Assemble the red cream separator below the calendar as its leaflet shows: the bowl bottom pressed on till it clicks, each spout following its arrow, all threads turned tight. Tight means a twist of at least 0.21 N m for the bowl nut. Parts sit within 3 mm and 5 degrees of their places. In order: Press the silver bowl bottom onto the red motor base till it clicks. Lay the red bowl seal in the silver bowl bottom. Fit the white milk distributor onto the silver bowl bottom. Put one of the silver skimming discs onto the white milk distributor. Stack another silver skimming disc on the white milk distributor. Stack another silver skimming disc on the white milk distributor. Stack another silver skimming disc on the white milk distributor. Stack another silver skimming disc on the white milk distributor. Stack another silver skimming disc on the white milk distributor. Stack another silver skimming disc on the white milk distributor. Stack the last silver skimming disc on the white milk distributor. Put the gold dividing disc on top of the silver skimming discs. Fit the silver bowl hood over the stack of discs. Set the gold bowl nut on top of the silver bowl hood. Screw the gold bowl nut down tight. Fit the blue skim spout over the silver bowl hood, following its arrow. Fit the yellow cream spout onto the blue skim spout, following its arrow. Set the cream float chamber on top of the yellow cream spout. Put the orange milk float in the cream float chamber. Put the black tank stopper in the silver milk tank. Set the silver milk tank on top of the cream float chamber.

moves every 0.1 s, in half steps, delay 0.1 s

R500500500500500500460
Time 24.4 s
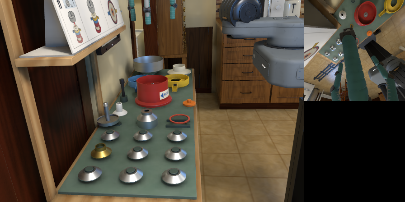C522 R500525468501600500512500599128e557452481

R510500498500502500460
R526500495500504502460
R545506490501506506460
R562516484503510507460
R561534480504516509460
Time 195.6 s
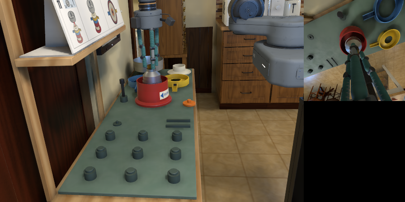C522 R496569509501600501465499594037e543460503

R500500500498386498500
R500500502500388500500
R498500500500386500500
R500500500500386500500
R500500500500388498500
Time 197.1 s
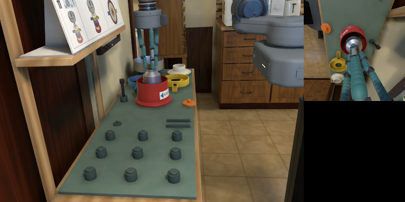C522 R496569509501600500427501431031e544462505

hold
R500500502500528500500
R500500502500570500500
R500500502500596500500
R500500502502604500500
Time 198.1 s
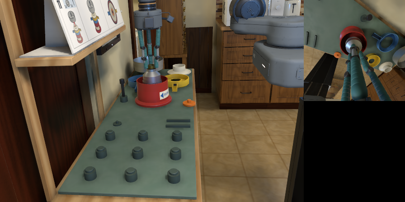C522 R496569509501600501415500553030e544461504

R502500502500606500500
R502500502500606500500
R502500502500606502500
R502500502502606502500
R502500502502606500500
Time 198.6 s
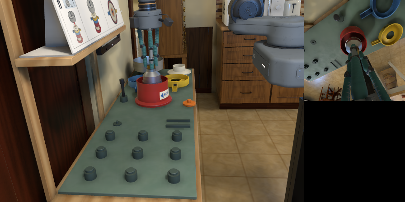C522 R496569509501600500498500600030e543460503

R502500502500606500500
R502500502500606500500
R502500502500606500500
R502500500500606500500
R502500500502606500500
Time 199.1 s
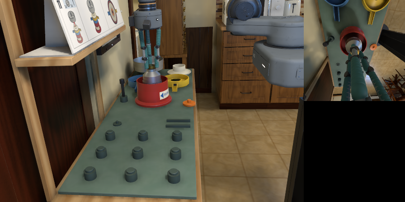C522 R496569509501600500582499557030e542459501

R502500500502604502500
R500500500502604502500
R500500500500606500500e497500496
R500500500500606500500
R500500500500606500500
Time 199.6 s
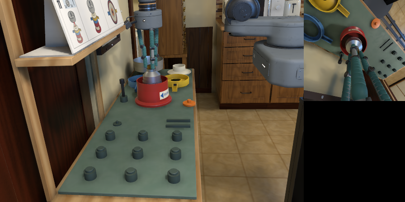C522 R496569509501600500593499463030e541459499

R500500500502606502500
R500500502502606502500
R500500502500604500500
R500500502500604500500
R500500502502578500500
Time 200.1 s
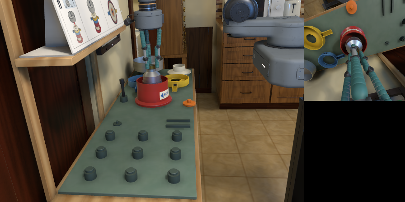C522 R496569509501600500521500402030e540458497

R500500502502536500500
hold
hold
R500500502500500500510
R500500502500500500507
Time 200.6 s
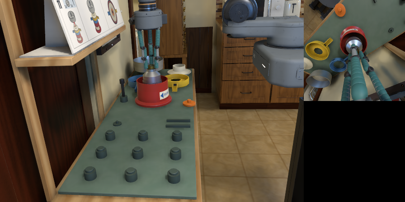C522 R496569509501600500495500400030e539458495

hold
hold
R500500498500488500500
R500500500500448500500
R500500500500408500500
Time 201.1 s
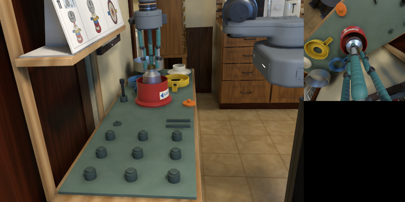C522 R496569509501600500503500400037e539458496

R500500500500390500500
R500500500500386500500e505502517
R500500500500386498500
R500500500498386498500
R500500500498388498500
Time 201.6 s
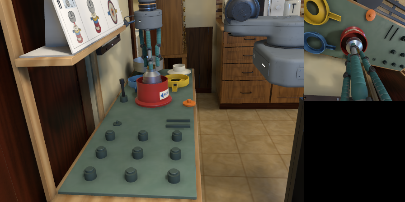C522 R496569509502600501587499451037e541458498

R500500500498388500500
R500500500498386500500
R500500500498386500500
R498500500500386498500
R498500500500388498500
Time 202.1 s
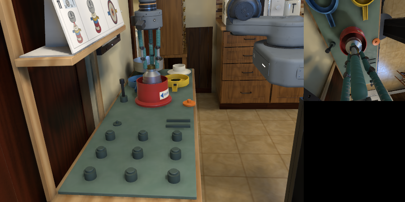C522 R496569509501600501585499552037e542459501

R500500498500388498500
R502500500498386500500
R500500500498386500500
R500500502500388498500
R500500500500388498500
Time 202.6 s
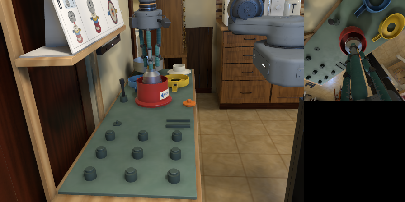C522 R496569509501600501497499600037e543460503

R500500498498386498500
R500500500498386500500
R500500500500386500500
R500500500500386498500
R500500500500386498500
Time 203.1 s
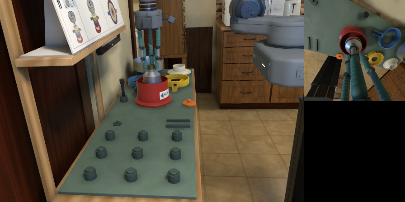C522 R496569509501600501411500546037e543460504

R500500502500388500500
R500500500500388500500
R500500500500386498500
R500500500500396498500
R500500500500438500500
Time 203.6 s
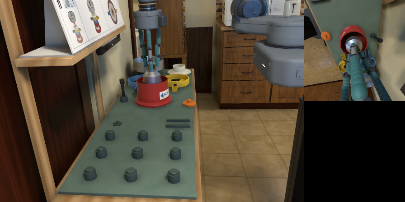C522 R496569509501600501416502446037e544461505

R500500500500480500500
hold
hold
R500500500500500500481
hold
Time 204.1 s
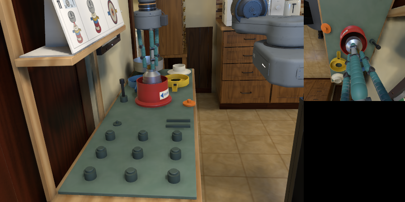C522 R496569509501600501427502432037e544461505

hold
hold
hold
hold
R500500502500510500500
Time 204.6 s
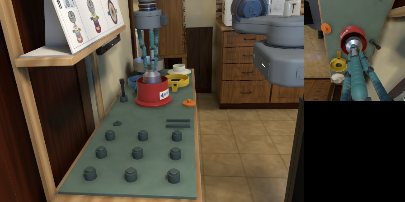C522 R496569509501600501427502432030e544461505

R500500502500548500500
R500500502500584500500
R500500502500600502500e502502502
R500500502500602502500
R500500502500602502500
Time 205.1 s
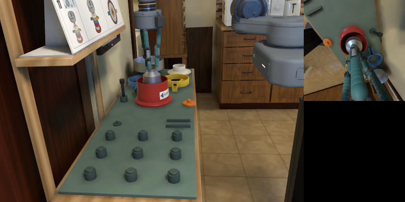C522 R496569509501600501401501486029e544461505

R500500502500602500500
R500500502500602500500
R500500502502602500500
R500500502502604500500
R502500502502604500500
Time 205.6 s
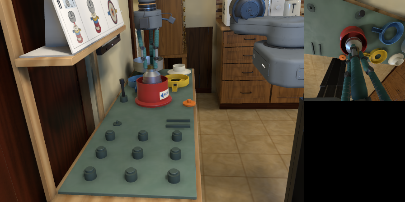C522 R496569509501600500431501573029e543461504

R502500502502602500500
R502500502502602500500
R502500502502602502500
R502500502502602500500
R502500502502602500500
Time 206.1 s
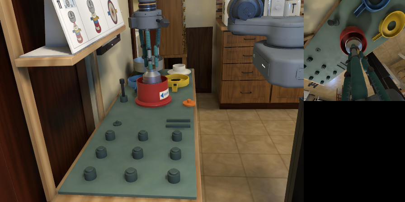C522 R496569509501600500520499598029e542460503

R502500502502602500500
R502500502502602500500e500498498
R502500502502598500500
R502500502502580500500
R502500500502560500500
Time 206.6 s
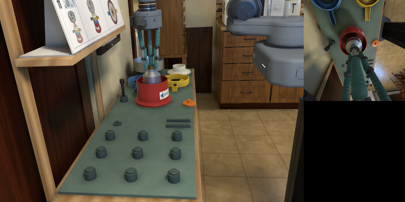C522 R496569509501600500590499543029e542459502

R502500500502550500500
R502500500502550500500
R502500500502550500500
R500500500502548500500
R500500500500498500500
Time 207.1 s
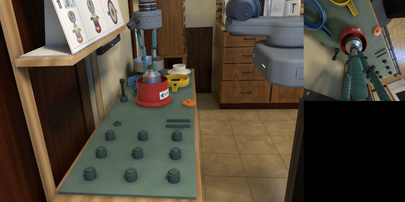C522 R496569509501600500600499498029e541459501

hold
hold
hold
hold
R502500500500504500500
R502500500500508500500
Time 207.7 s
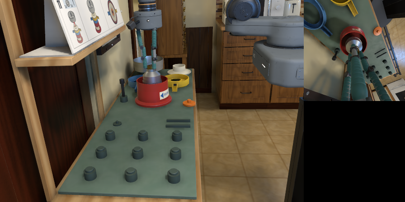C522 R496569509501600500600499502029e541459500

R502500500500510500500
hold
hold
R502500500500504500540
R502500500500504500540
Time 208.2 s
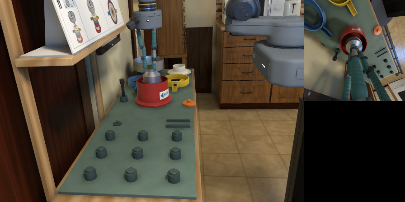C522 R496569509501600500600499499029e541459500

R502500500500502500540
R498498500500502500540
R498500500500500500540
R498500500500500500540
R500500500500500500540
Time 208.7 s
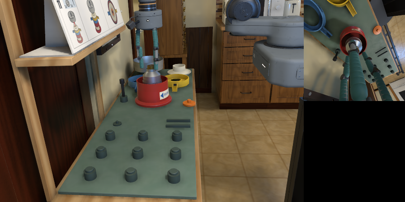C522 R496569509501600500600499498063e541459500

R500500500500500500540
R500500500500500500540
R500500500500500500539
hold
hold
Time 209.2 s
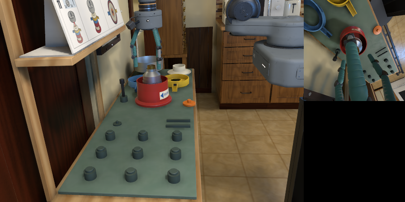C522 R496569509501600500600499498107e541459500

hold
hold
R500498500
R500486500
R499474504500498500500
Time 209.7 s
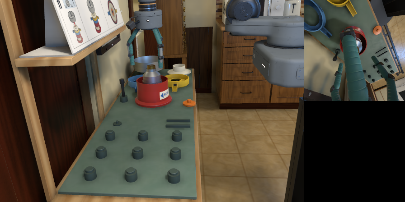C522 R496569509501600500600499498128e541459500

R495478519500488500500
R493492538500474498500
R486510557500454498500
R483522570500438500500
R484528568500432500500
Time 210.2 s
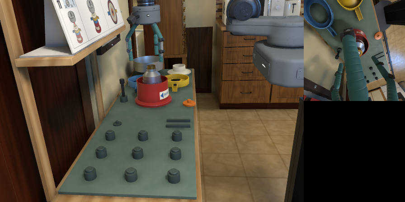C522 R494566516502600500598498518128e541460504

R487526561500430502500
R488524555500430502500
R488524553500430502500
R488524553502430502500
R488526553502430502500
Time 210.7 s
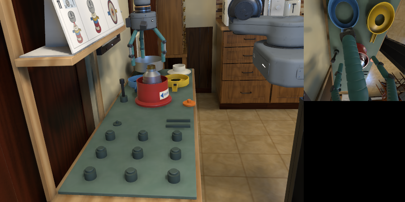C522 R490573533501600500567499574128e536467516

R487526551500430500500
R487526551500430500500
R487528551500430502500
R488530553500430502500
R486532557500430502500
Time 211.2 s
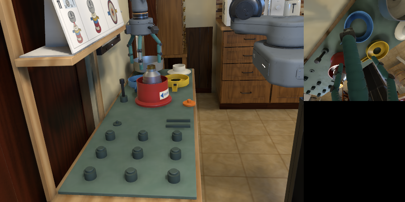C522 R487580547501600500507500600128e532476525

R487536559500432502500
R488540555500440502500
R489542549502452502500
R492538532502470502500
R496530513502486502500
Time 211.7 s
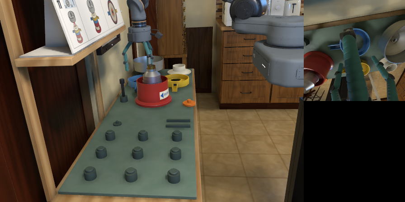C522 R484590561501600500451501587128e528489535

R498520502
R500514500
R500508500500500500500
hold
hold
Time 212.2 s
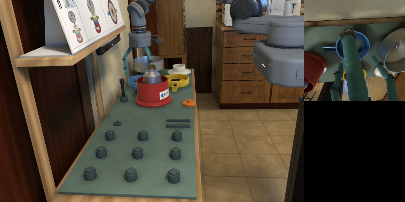C522 R483596563500600500446500584128e527492537

hold
R507490497500524500460
R515484495500548500460
R522484496500562500460
R524488496498566500460
